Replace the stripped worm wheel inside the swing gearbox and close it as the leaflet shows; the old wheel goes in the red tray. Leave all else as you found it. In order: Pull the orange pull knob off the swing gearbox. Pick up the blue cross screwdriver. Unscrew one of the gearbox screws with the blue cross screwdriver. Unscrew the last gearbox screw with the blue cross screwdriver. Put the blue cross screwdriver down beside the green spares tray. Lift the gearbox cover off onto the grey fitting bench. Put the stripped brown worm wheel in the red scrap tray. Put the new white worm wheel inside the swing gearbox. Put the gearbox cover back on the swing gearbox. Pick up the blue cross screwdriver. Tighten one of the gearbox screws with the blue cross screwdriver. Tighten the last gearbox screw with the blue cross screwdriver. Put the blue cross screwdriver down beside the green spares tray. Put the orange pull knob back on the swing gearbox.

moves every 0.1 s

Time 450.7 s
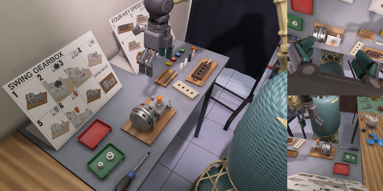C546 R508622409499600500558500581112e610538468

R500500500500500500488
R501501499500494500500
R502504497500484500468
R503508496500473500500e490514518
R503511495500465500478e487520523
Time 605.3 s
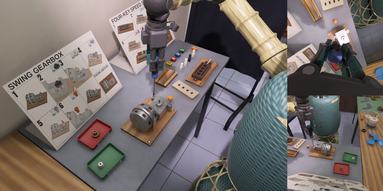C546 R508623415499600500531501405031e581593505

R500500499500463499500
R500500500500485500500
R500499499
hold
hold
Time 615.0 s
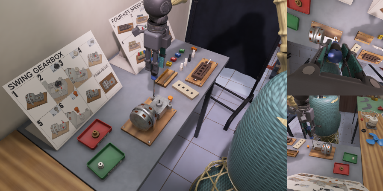C546 R508625414499600500562501578031e611539470

R499502500501558499500e510473454
R500502500501558499500
R500502500501555500500e508477449
R500499500502535500500e504487469
R500495499502510499500e500498496
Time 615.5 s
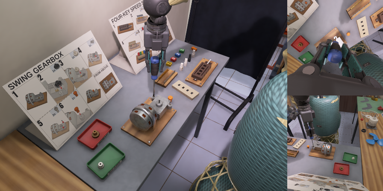C546 R507625414500600500600500503031e616528448

R500495500501480499500e496510523
R500497500500455500500e492519542
R500499500499444500500
R500500499499442499500e487527547
R500500498499442499500
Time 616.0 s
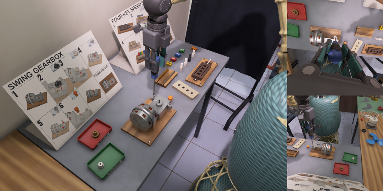C546 R508624414500600500560500580031e611538467

R500500499499442500500e485530540
R501500499499443500500
R501500500500443500500e484531533
R500500500500442500500
R500501500499442499500e483532527
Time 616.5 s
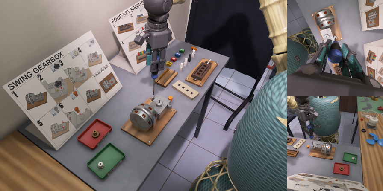C546 R508623414500600500455500589031e603554486

R501500500499443499500
R501500500500445500500e484530521
R500500500500445500500
R500501500500445499500e484529516
R500500500500445499500
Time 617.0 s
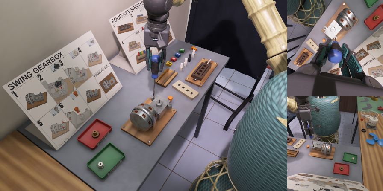C546 R508623415500600500400500503031e595571498

R500500500499445500500e485528513
R500500500499445500500e484529513
R499501501500445500500e484528510
R499500500500446500500
R499499499500447499500e484526506
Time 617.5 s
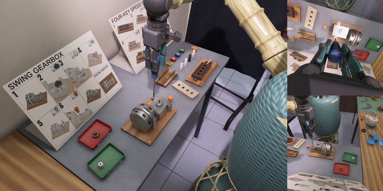C546 R508623415500600500447500415031e587585504

R499499499500447499500
R499501499500447499500e485526505
R499500499499448500500
R499500499499448500500e486525503
R499500500500450500500
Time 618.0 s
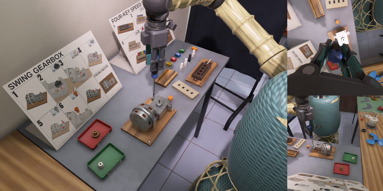C546 R508623415500600500544500410031e578599506

R500500499500467500500e490515500
hold
R500500500
hold
hold
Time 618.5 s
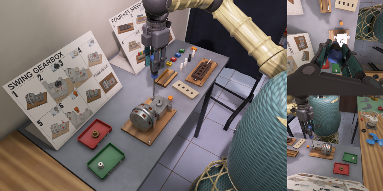C546 R507623415500600500560500420031e576603506

R500500500e502495499
R499501500e505490499
R500503500e506490499
R500506500500502500500e506490499
R500504501500520500500e509485499
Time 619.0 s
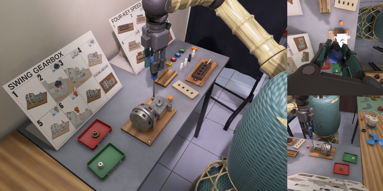C546 R507625415500600500556500417031e579599506

R501502501501541500500e512480498
R501502501501551500500
R501502501501553500500e514475495
R502501500501552500500
R502501500501552500500e513475492
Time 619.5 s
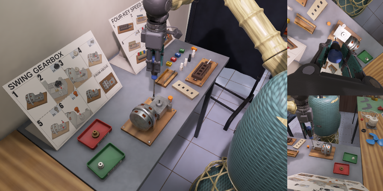C546 R508625416499600499463499407031e587586505

R502502499501553499500
R501502499501554499500e513474489
R501502499501555499500
R501502499501555499500e513473486
R501502499501555499500
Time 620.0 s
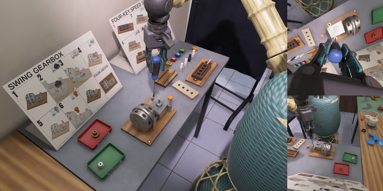C546 R509625415499600499401499485031e595572499

R500502499501555499500e512472483
R500502498501555499500
R500502498501555499500e512471478
R500502498502555499500
R500502499501556499500e512471473
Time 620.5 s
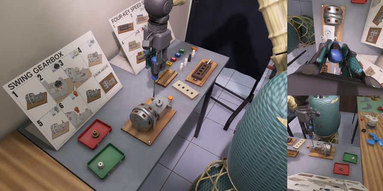C546 R508625414499600499439500579031e603556488

R499502499501556499500
R499502499501552499500e508477475
R499502499501546499500e505483480
R500502500501545499500e507481477
R500502500501550500500
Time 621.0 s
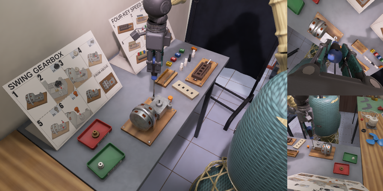C546 R508625414500600499530501595031e609544475

R500502499502555500500e511472459
R499502499502558499500
R499502500501558499500e509473450
R500502501501557499500
R500501500502550500500e508479449
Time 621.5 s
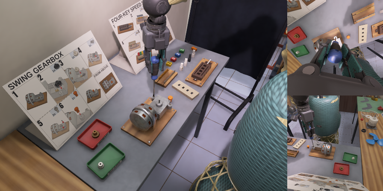C546 R508625415500600498598501518031e615529451

R500497500502529500500e505487463
R500495500502501499500
R500495500501471500500
R500498499500450500500
R500500500499443499500e490522550
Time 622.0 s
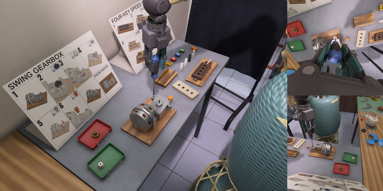C546 R508624414500600501585500552031e615529452

R500500499499442499500e488526551
R500500499499443500500e487528547
R501500499499443500500
R501500499500442500500e486530539
R501500499500442500500
